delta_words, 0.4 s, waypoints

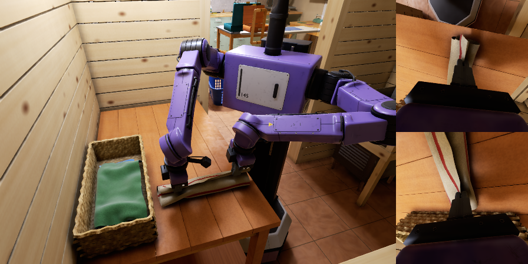R -71 564 538, -6 97 22, 26 22 -94, 2. L 131 551 601, -6 97 21, 26 22 -94, 2. Base. Camera 1418, 0 54 84, 100 0 0

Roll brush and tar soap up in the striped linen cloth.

R right 8 down 11 near 27 tipaway 2 open 14 L right 8 down 11 near 27 tipaway 2 tipleft 1 open 14 B500500500
